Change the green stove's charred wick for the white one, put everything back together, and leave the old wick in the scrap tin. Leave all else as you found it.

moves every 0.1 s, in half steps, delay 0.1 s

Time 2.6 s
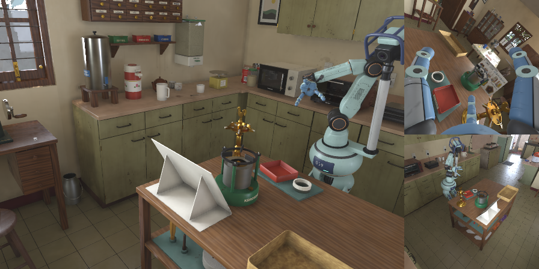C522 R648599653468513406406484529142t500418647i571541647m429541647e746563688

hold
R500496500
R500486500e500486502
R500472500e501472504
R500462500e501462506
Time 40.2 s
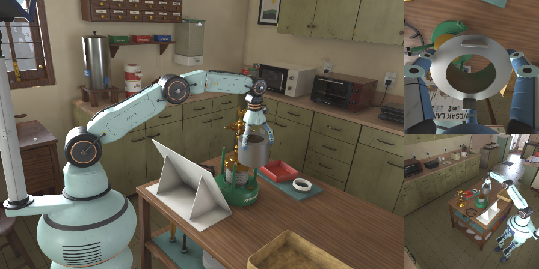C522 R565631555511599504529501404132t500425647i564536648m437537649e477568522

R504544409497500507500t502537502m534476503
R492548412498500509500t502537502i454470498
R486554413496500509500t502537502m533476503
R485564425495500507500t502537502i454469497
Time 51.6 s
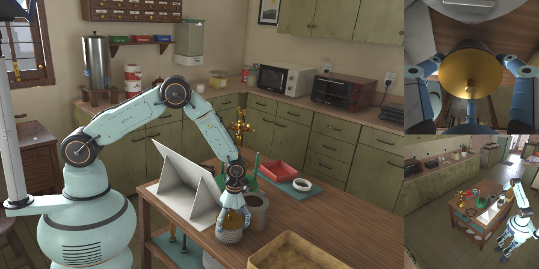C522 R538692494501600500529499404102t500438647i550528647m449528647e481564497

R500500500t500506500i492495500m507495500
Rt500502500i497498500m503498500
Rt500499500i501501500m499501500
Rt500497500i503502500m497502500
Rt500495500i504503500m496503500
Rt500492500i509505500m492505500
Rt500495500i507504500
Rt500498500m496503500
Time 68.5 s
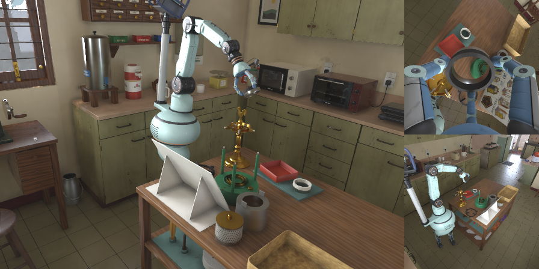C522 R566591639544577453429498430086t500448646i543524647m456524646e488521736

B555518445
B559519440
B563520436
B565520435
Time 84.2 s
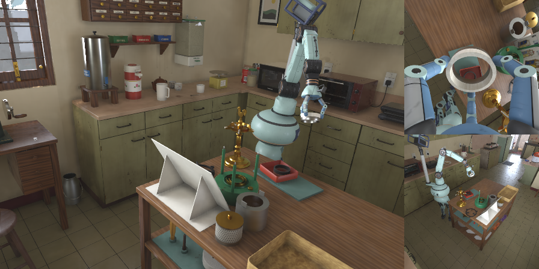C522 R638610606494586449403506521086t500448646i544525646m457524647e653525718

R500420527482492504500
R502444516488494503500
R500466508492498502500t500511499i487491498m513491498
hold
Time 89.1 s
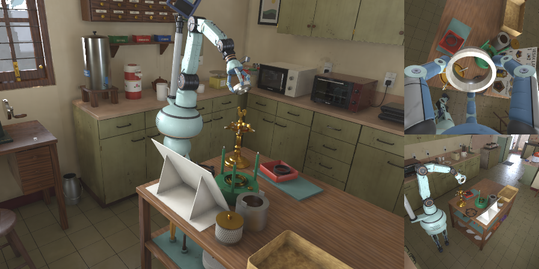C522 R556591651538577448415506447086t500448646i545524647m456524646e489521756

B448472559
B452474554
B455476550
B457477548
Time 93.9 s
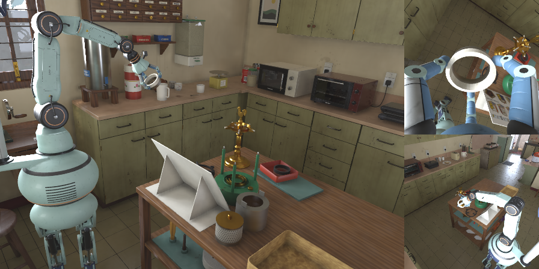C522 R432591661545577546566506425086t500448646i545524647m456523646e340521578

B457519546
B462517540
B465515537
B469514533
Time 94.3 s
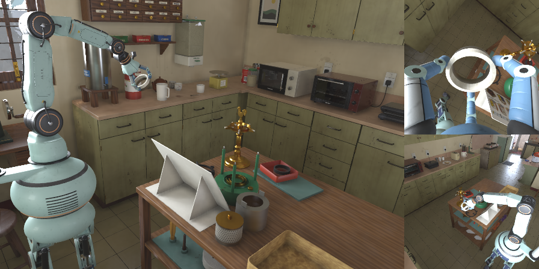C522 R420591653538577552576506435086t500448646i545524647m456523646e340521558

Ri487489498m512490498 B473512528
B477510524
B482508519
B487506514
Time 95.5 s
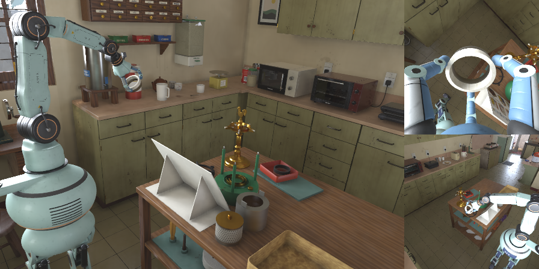C522 R411591645532577556583506444086t500448647i545524647m456523646e343521542

B488493483
B478488469
B468483455
B459479443
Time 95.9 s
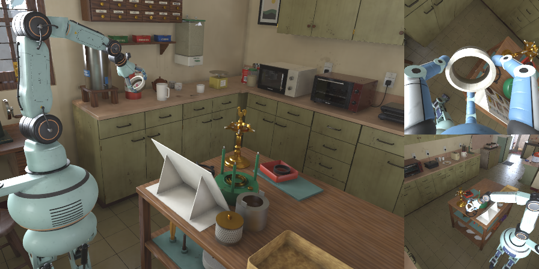C522 R420591640534577554580506441086t500448646i545524647m456523646e349521540

B452476435
B448474429
B446473425
B448474428
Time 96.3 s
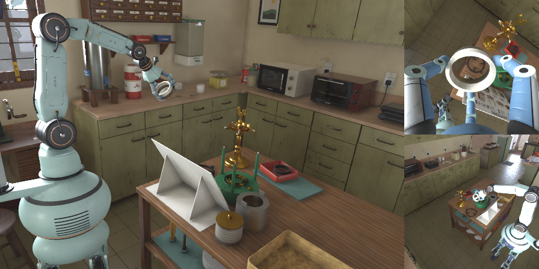C522 R461591614544577547567506426086t500448646i545524647m456523646e371521529

B451476431
B456478437
B462481446
B470484457
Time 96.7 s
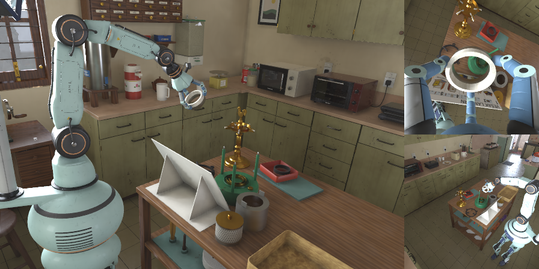C522 R498591577552577537551507414086t500448646i545524647m456523646e392521513

B479489471
B489494485
hold
hold
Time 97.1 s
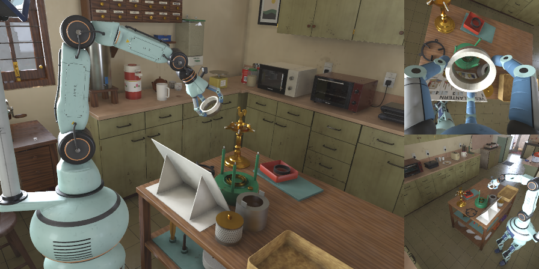C522 R512591558556577532542507410086t500448646i545524647m456523646e400521505

hold
hold
hold
hold
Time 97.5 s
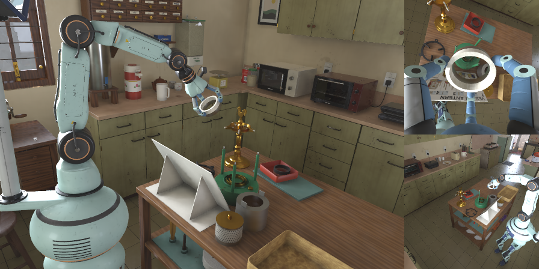C522 R512591559556577531542506410086t500448646i545524647m456523646e400521505

hold
hold
R498500500
R494500499 B498498501
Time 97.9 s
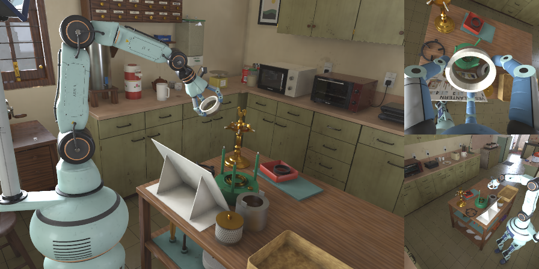C522 R512591559556577531542506410086t500448646i545524647m456523646e400521505

R490500500 B497495502
R488500501500502500500 B495492503
R486502503 B494490504
R482500502500502500500 B492489505
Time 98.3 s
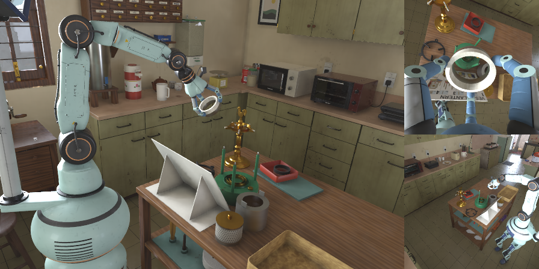C522 R511591559556577531542506410086t500448646i545524647m456523646e400521503

R480498503 B492488505
R478498503500502500500 B492488505
R478500503 B493488505
R481502504 B493489504
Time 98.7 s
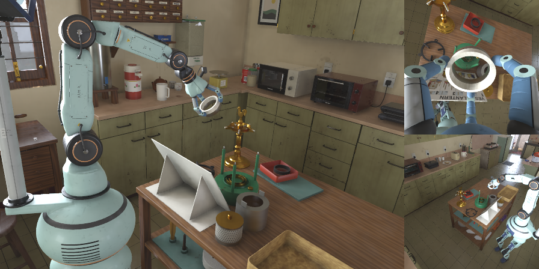C522 R512591558556577532542506410086t500448646i545524647m456523646e403521500

R482500504500502500500 B494491504
R486500501 B495493503
R490500500 B497495502
R494500501 B498497501
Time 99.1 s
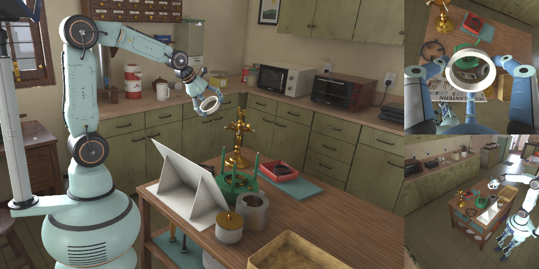C522 R512591559556577532542506410086t500448646i545524647m456523646e405521496

hold
hold
R500502500
R509514504499500504500
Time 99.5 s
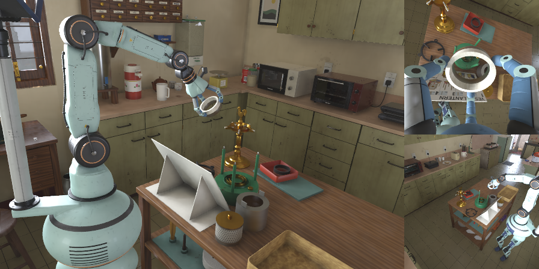C522 R512591559556577532542506410086t500448646i545524647m456523646e405521496

R520532508496502509500
R534556515491502514500
R543572519490504519500
R548586522489504523500
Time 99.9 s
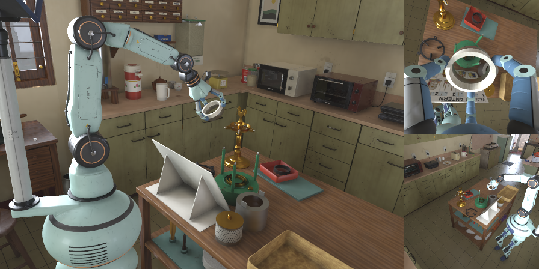C522 R516598560551581529541506409086t500448646i545524647m456523646e412521500

R550588521487504524500
R554590522487504524500
R552588523489504523500
R552590523489504523500
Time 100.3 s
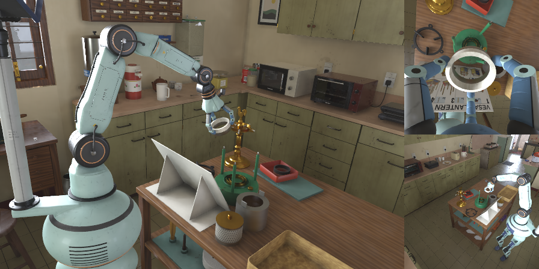C522 R527617565536591519537505407086t500448646i545524647m456523646e434528513

R554592522488504521500
R552590521490504521500
R552590521490504521500
R554592522490504521500
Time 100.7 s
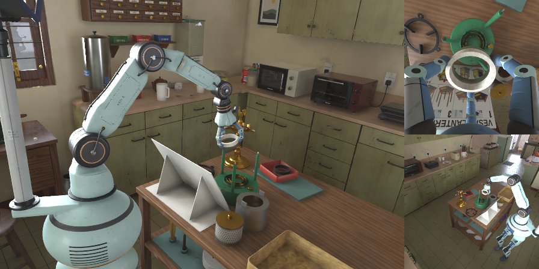C522 R538637569520597510534503406086t500448646i545524647m456523646e455542524

R552592523490504521500
R546594520490504519500
R539598516493504514500
R525592511495502507500
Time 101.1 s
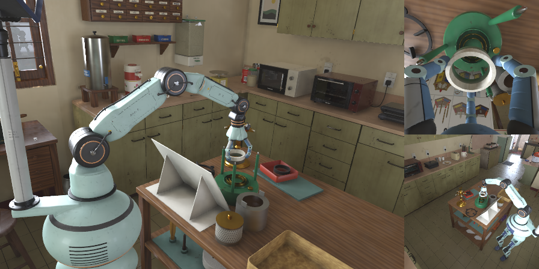C522 R548658573504600502530501405086t500448646i545524647m456523646e474567533

R513588505
R505566503500500500500
R500544502
R500520500
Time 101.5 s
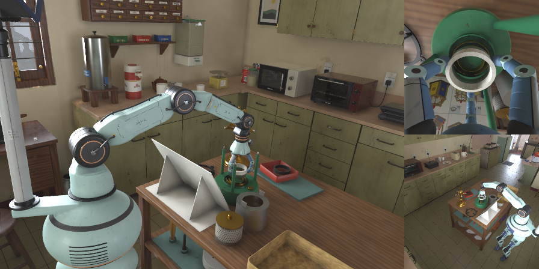C522 R552676575500600499529500404086t500448646i545524647m456523646e481583536

R500506500
hold
R500500500
hold
R500508498
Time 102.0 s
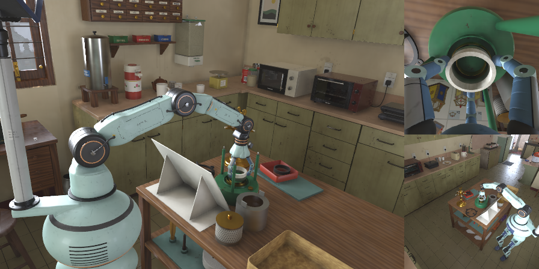C522 R552679575500600500529500404086t500448646i545524647m456523646e482584536

R499516496
R499522496
R500522498
R498522500
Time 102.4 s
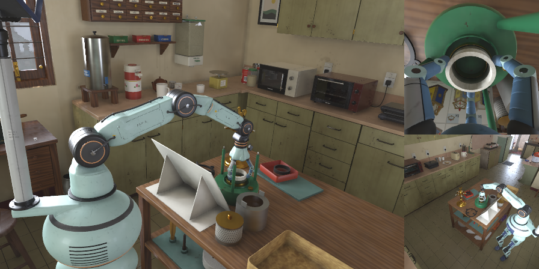C522 R552683574500600500529500404086t500448646i545524647m456523646e482585536

R498518500
R500512500
hold
Rt500514498i487489498m513490498
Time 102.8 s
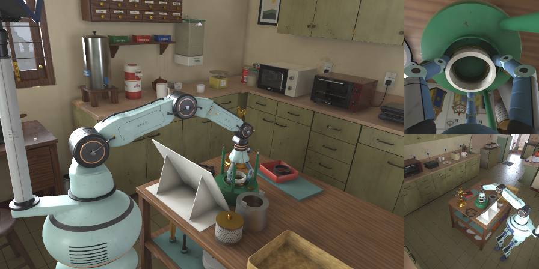C522 R552686574500600500529500404086t500448646i545524647m456523646e483587537

hold
Rt500510499i491492499m510493499
Rt500503500i497497500m503498500
Rt500499500i501501500m499501500
Rt500497500i503502500m497502500
Rt500495500i504502500m495502500
Rt500493500i507505500m492505500
Rt500496500i505504500m494505500
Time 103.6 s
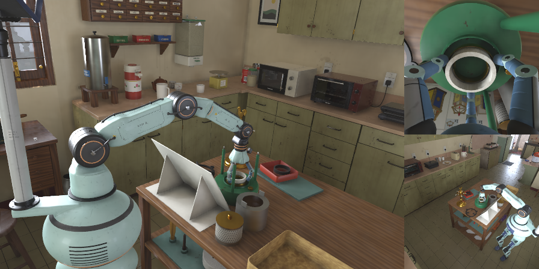C522 R552686574500600500529500404095t500443646i548526647m452525647e483587537

Ri502503500m497503500
Rt500501500
Rm500501500
R500496500
R500482500
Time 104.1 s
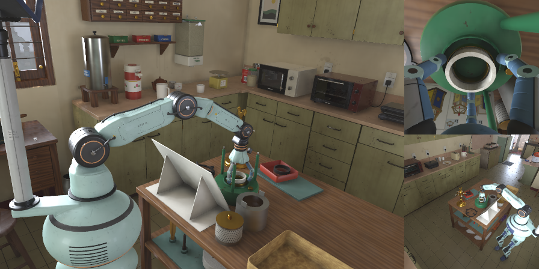C522 R552686574500600500529500404103t500441646i552529647m448529647e483588537

R500462500t500494500i505503500m495503500
R500440500t500490500i508505500m492505500
R500420500
R500406500t500496500
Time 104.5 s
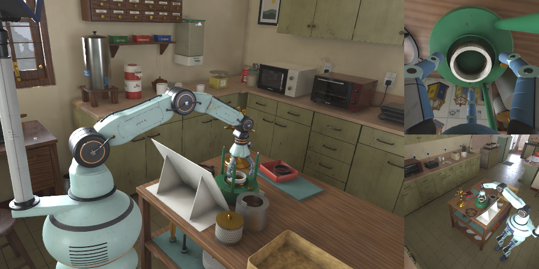C522 R552676574500600500529500404116t500433646i557533647m443533647e481583536

R502396500
R502390498500500500500
R502392489502500498500
R503406469503500487500
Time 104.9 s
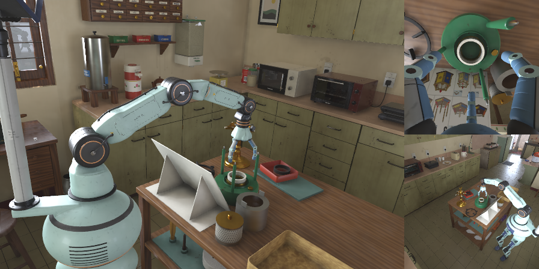C522 R552653574501600500529500404121t500431646i559534647m441534647e478573533

R505428443507500478500
R507466423510500471500
R507498412511500467500
R504516403509500467500
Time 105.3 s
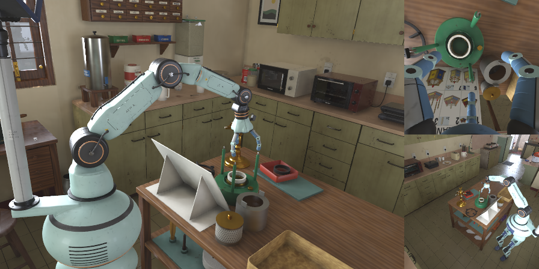C522 R554641561519598506529500404121t500431646i559534647m441534647e469554525

R499522398508500472500
R494526395505500478500
R490526394503500487500
R486526394
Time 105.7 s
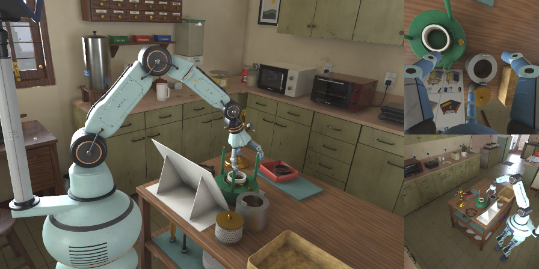C522 R554646538537592511529500404121t500431646i559534647m441534647e461542514

R481526398497500505500
R473526400493500516500
R469524400491500525500
R466524407491500533500
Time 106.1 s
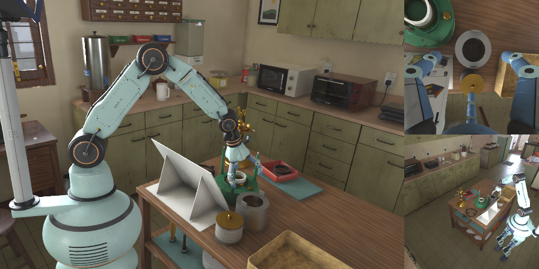C522 R548651516532594509530499405121t500431646i559534647m441534647e460539505

R464528416490500535500
R467546426489500533500
R471566435489502531500
R481584455493502522500
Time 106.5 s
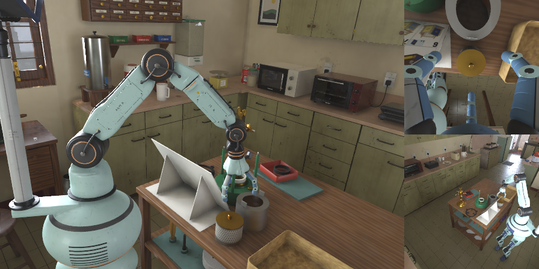C522 R540660498508600503530500405121t500431646i559534647m441534647e466542498

R491588478496500511500
R494570491
R496548499
R498522500
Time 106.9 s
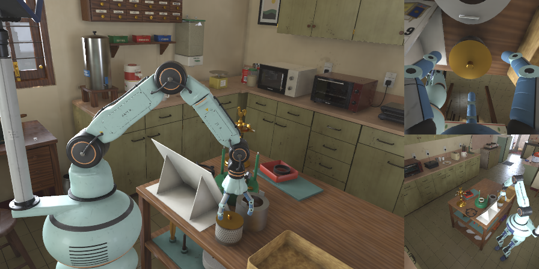C522 R538677493500600500530501404121t500431646i559534647m441534647e477552496

hold
R500500500
hold
R500502500
R500512500
R498524500
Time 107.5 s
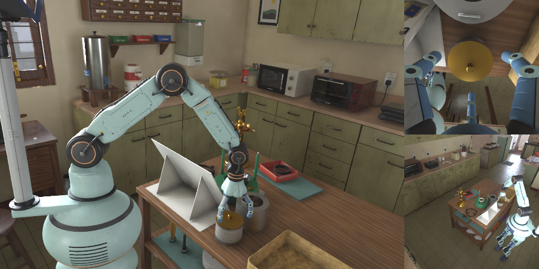C522 R538679493500600500530500404121t500431646i559534647m441534647e478553496

R496530499
R496534499
R498536500
R500534500
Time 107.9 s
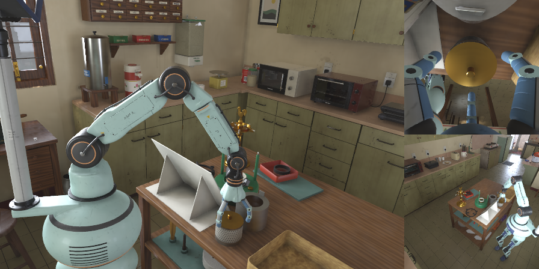C522 R537685493500600500530500404121t500431646i559534647m441534647e480557496

R500530500
R500524500
R500514500
hold
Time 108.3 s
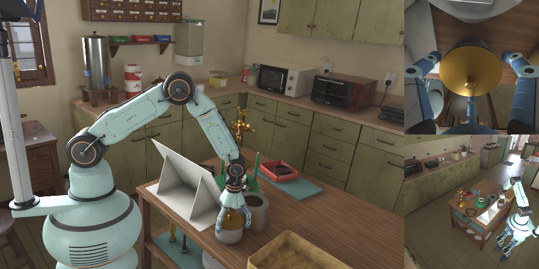C522 R537691493500600500529500404121t500431646i559534647m441534647e484561496

hold
Rt500509500i495497500m505497500
Ri490495500m510494500
Rt500506500
Rt500496500i496498500m504498500
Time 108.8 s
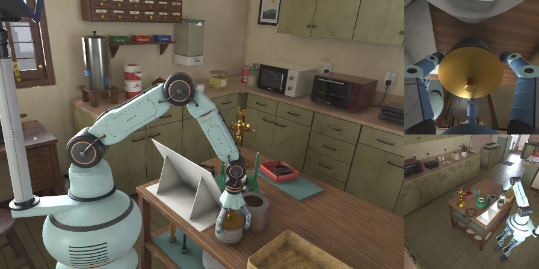C522 R537692493500600500529500404110t500438646i555532647m445532647e484561496

Rt500502501i493495500m507496500
Rt500518501i475485498m525486498
Rt500533497i459476490m540477490
Rt500533496i459477489m540477489
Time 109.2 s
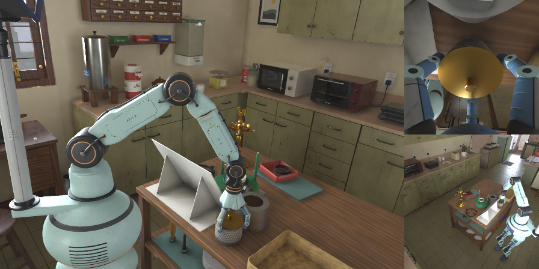C522 R537692493500600500529500404102t500438647i550528647m451528647e484561496

Rt500527498i466481493m534481493
Rt500520499i473484496m526484496
Rt500514500i481489498m519489498
Rt500509501i487492500m513492500
Rt500506500i491495500m508495500
R500496500t500502500i496498500m504498500
R500482500i496498500m503498500
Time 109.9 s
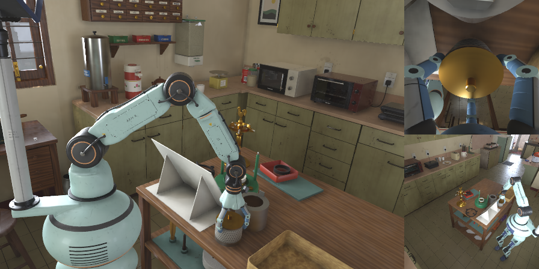C522 R537692493500600500529500404102t500438647i550529647m451528647e484561496

R500464500t500504500i495497500m505497500
R500436500t500507501i491495500m509495500
R500414500t500509501i489493500m512494500
R500400500t500510501i487492500m513493500
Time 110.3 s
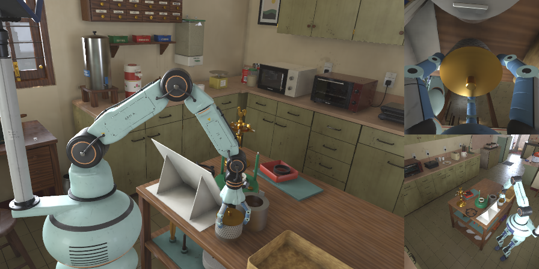C522 R537684493500600500530500404103t500437647i550529647m450529647e480556496

R502396502m513492500
R506394507
R509396514498500502500
R517402531
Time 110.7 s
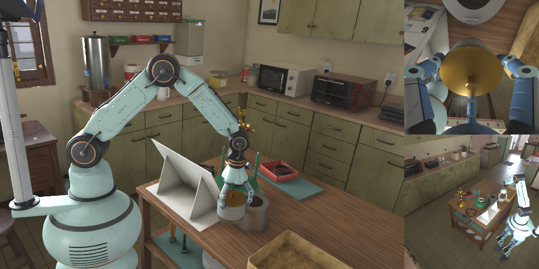C522 R537662494501600500530500404102t500438647i550528647m451528647e470545496

R525412548
R533426564500500500500i488493500m512493500
R538440575
R540452583
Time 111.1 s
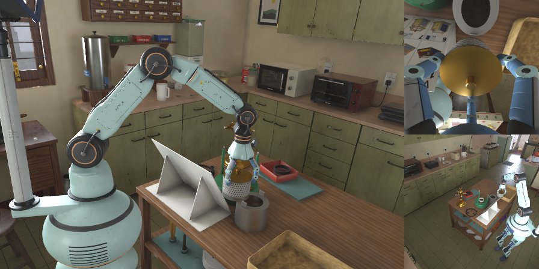C522 R542643504500600500530500404102t500437647i550528647m451528647e465542500

R539458588
R536462592t500510500i487492499m513492499
R530468596
R523474599
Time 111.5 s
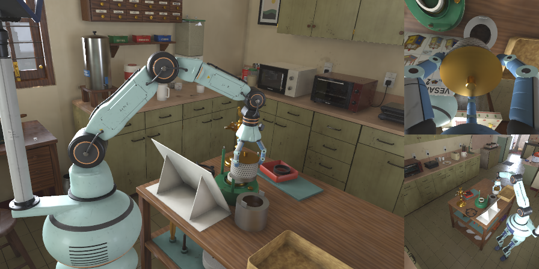C522 R551633522500600500530500404102t500438647i550528647m451528647e469547507

R515482601
R507490603t500509501i488494500m511493500
R501496604t500508501i490494500m510494500
R497504601i490495500m509494500
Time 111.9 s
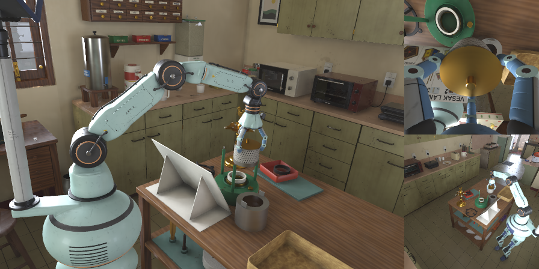C522 R554629545500600500530500404102t500437647i550528647m451528647e473555517

R492514600i490494500m510494500
R488534593t500510501i488493500m511493500
R490554580502500498500t500510500m512493499
R492576555t500511500m513493499
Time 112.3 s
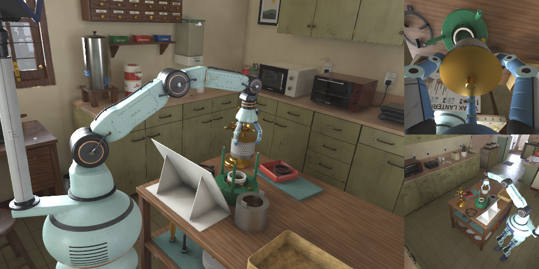C522 R553633566500600500530500404102t500437647i550528647m451528647e476565528

R497590530i487492499m514492499
R499596513m513492499
R498586502
R498566500t500509501i488493500m511493500
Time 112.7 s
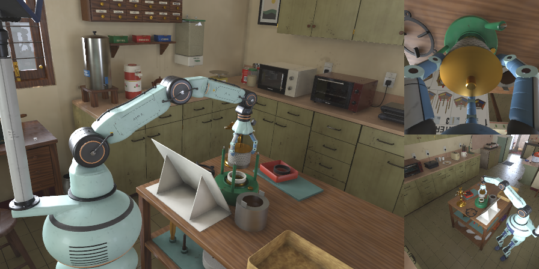C522 R552651575500600500529500404102t500438647i550528647m451528647e478573533

R498542498t500508501i489493500m510493500
R500518498i490494500m509494500
Rm510494500
R500498500t500510500i488493499m512493499
